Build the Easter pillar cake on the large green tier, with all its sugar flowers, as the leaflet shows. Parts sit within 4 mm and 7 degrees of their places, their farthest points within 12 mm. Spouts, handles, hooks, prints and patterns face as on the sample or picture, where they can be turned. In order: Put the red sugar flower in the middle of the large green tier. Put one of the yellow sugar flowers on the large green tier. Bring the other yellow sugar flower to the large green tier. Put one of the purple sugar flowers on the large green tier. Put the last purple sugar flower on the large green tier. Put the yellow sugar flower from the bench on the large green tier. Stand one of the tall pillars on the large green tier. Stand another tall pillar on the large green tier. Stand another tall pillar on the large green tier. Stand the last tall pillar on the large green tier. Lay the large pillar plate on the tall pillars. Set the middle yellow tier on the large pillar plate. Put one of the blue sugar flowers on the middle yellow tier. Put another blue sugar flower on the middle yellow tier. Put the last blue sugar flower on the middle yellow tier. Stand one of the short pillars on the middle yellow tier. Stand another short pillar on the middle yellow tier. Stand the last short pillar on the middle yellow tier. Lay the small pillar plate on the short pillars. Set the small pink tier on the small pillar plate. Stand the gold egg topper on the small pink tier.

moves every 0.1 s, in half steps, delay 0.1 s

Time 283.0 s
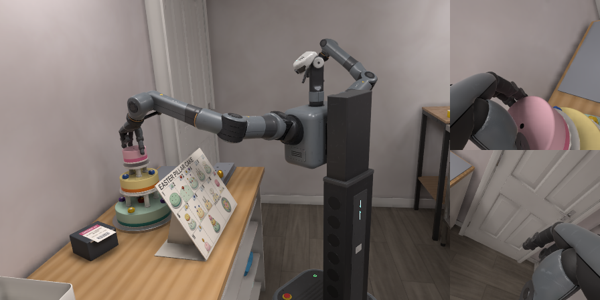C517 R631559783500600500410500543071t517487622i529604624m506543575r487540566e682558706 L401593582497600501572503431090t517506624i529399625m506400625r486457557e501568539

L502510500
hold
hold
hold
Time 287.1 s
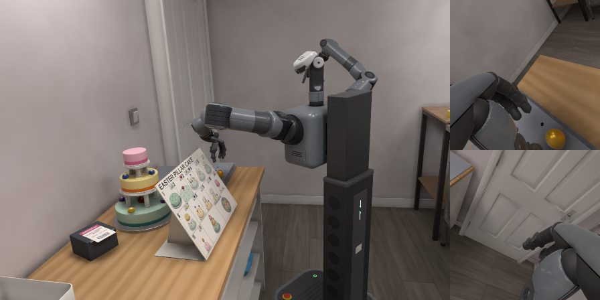C517 R631559784500600500410500543071t517487622i529604624m506543575r487540566e682558706 L481632658497600504444501417044t517484623i526423625m506423624r487460567e488560556

hold
hold
hold
L498500502
hold
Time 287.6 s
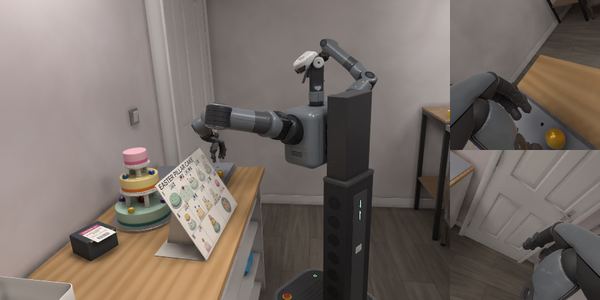C517 R632559784500600500410500543071t517487622i529604624m506543575r487540566e682558706 L481632658496600504444502417044t517484623i526423625m506423624r487460567e488560556

hold
hold
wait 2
Le502490504
hold
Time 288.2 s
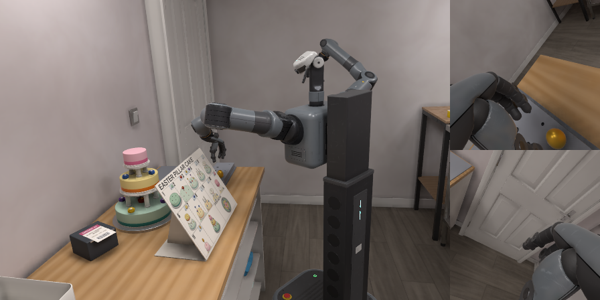C517 R631559783500600500410500543071t517487622i529604624m506543575r487540566e682558706 L481632658497600504444502417044t517484623i526423625m506423624r487460567e488560556

Le502488508
hold
Le504484506
hold
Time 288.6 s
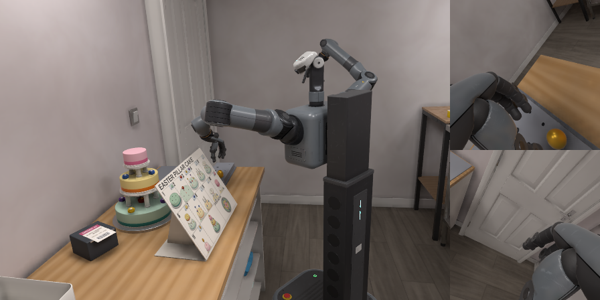C517 R632559784500600500410500543071t517487622i529604624m506543575r487540566e682558706 L481632659497600504444502417044t517484623i526423625m506423624r487460567e489558557

L498498500
hold
hold
L506520500
L512542502
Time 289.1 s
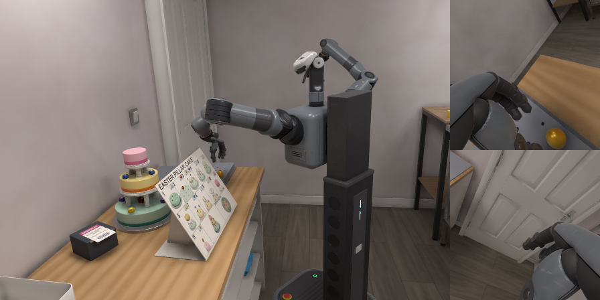C517 R632559783500600500410500543071t517487622i529604624m506543575r487540566e682558706 L481632659497600504444502417044t517484623i526423625m506423624r487460567e489556558

L510556500e490498518
L506560500e486508520
L502560500e484510522
L500554500t500497500i500503500m500502500e486510522
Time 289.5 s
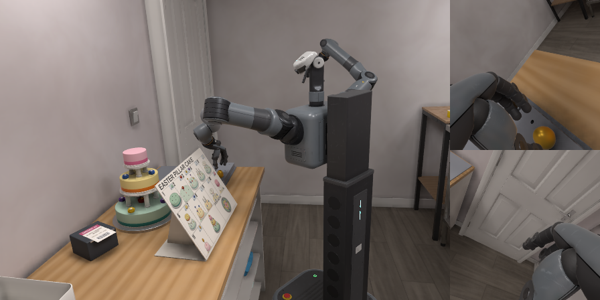C517 R632559784500600500410500543071t517487622i529604624m506543575r487540566e682558706 L483645659497600504444502417044t517484623i526423625m506423624r487460567e486556563

L500540500t500492500i499508500m500508500e490508516
L500526500t500488500i499512500m500511500e492508510
L500512500t500489500i499511500m500511500
Lt500499500i500500499m500499500
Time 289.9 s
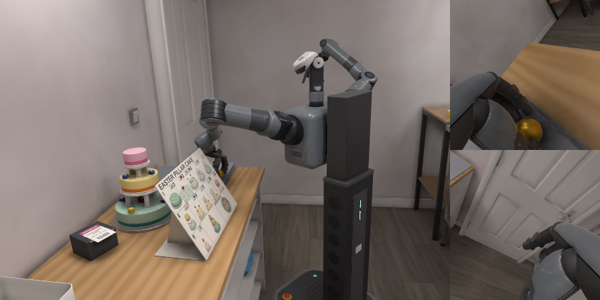C517 R631559784500600500410500543071t517487622i529604624m506543575r487540566e682558706 L483652659497600504444502417031t517478623i526430625m506429624r487460567e484558565

Lt501494498i500500499m500499499r500500498
Lt501487496i500502498m500502498r500500497
Lt501485496i500506499m500506498
Lt501485497i499508499m500507498r500500497
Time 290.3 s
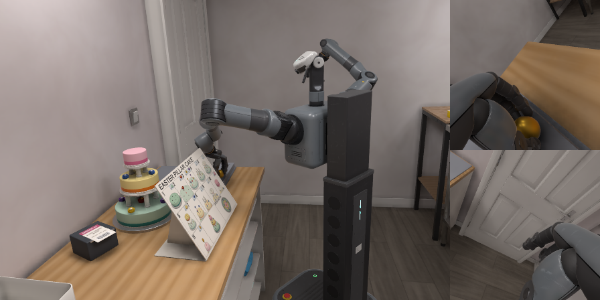C517 R632559783500600500410500543071t517487622i529604624m506543575r487540566e682558706 L483653659497600504444502417027t517475623i526431624m506430624r487460565e484558565

L502496500t501487497m500508498r500500497
L502480502t501486497i499509498
L500460500r500500497e510508472
L494438494e517516456
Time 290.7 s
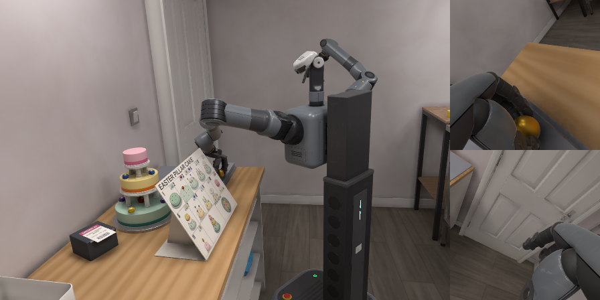C517 R631559784500600500410500543071t517487622i529604624m506543575r487540566e682558706 L483651659497600504444502417026t517474623i525432625m506431624r487460562e485558564

L486426486
R500498498 L472428474500496498500i499507498r500499497
L463436463500490498500
R498500500 L451442451500482500500
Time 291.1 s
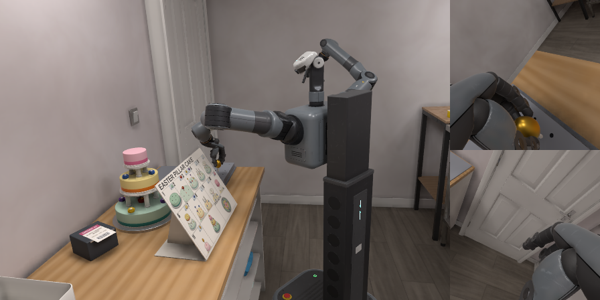C517 R632559783500600500410500543071t517487622i529604624m506543575r487540566e682558706 L480637656497600505445502416026t516474623i525432624m506431624r487459559e489561555

L439444443500476500500
L431442435498476500500t502486497r500499499
L425438429498476500500
L423436429500476500500
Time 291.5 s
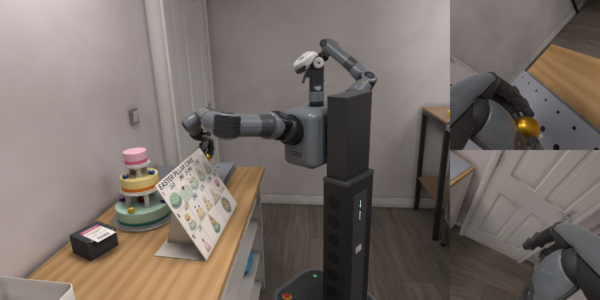C517 R631559783500600500410500543071t517487622i529604624m506543575r487540566e682558706 L465622642496600504461502408026t516474623i525432624m506431624r487458557e498569541

R502500500 L423436431500476500500
L423438431498476500500e510516488
L423438429498478500500e508510492
L423438429498478500500e500500500
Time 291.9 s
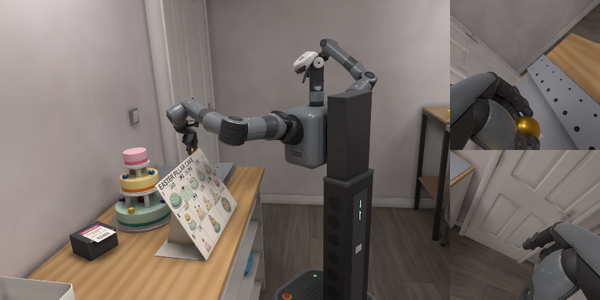C517 R632559783500600500410500543071t517487622i529604624m506543575r487540566e682558706 L450610628495600503476502403026t517474623i525432624m506432624r486458556e501571538

L423438429498476500500
L425436429500476500500
L425436429500476500500
L423436429498476500500
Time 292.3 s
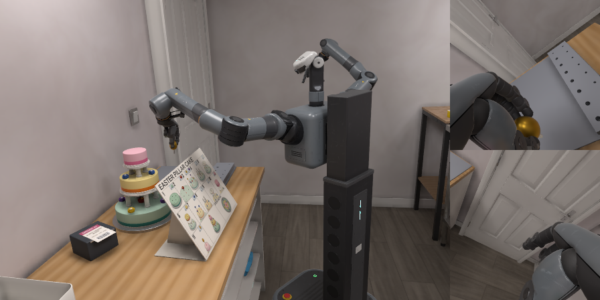C517 R632559783500600500410500543071t517487622i529604624m506543575r487540566e682558706 L432594610495600503496503400026t517474623i525432624m506432624r486458556e500570539

L423438431498476502500
L425438433498478502500
L429442435498476500500
L441454447498476500500
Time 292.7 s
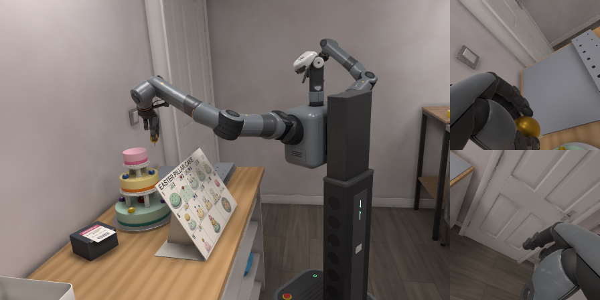C517 R631559783500600500410500543071t517487622i529604624m506543575r487540566e682558706 L417582596495600502512502401026t517474623i525432624m506432624r486458556e497565544

L455470459498478502500
L463482465498486502500
L467492469500494502500
L474510478t503486497i499508498r500499500
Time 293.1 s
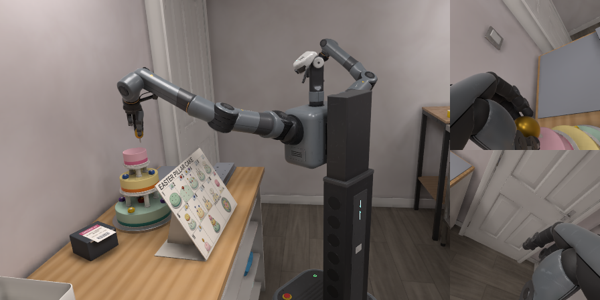C517 R632559783500600500410500543071t517487622i529604624m506543575r487540566e682558706 L406575586495600500527502404026t517474623i525432624m506432624r486458556e492560550

L484524486
L492520494
hold
R500500500 L500500498
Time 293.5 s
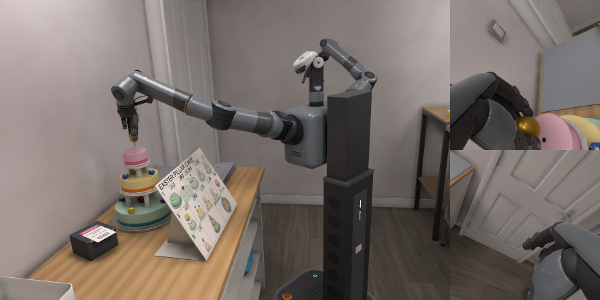C517 R631559783500600500410500543071t517487622i529604624m506543575r487540566e682558706 L402578582495600501527502404026t518474623i525432624m506432624r486457556e491559553

R502500500 L500498500
hold
R500500500
hold
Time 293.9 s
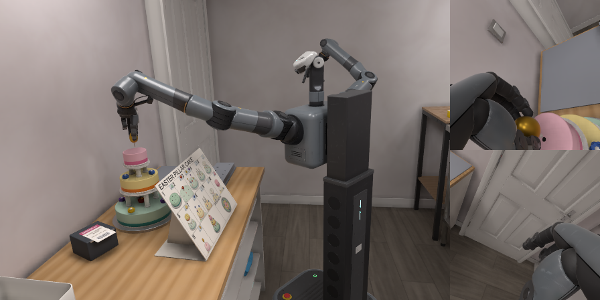C517 R632559783500600500410500543071t517487622i529604624m506543575r487540566e682558706 L402578582495600500527502404026t518475623i525432624m506432624r486457556e491559553

L502500500
hold
hold
hold
L496508498502500502500
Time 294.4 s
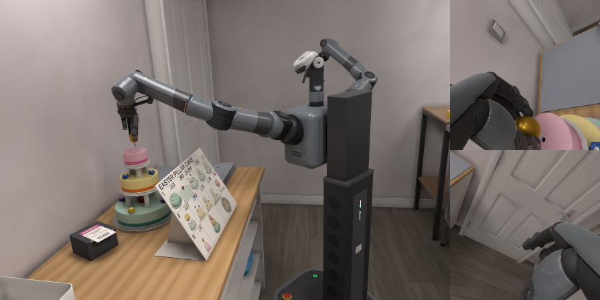C517 R632559783500600500410500543071t517487622i529604624m506543575r487540566e682558706 L402578582494600500527502404026t518475623i525432624m506432624r486457556e491559553

L494516496504500504500
L496516496504500504500
L498512498504500504500t501486496m500506498
L498510500
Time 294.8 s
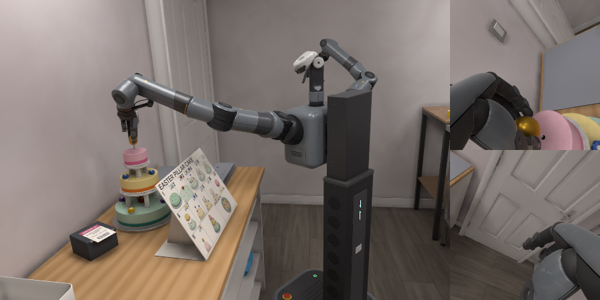C517 R631559783500600500410500543071t517487622i529604624m506543575r487540566e682558706 L401581582492600502527504404026t518475623i525432624m506432624r486457556e492560551

L500508500
L500506500
L500502500
hold
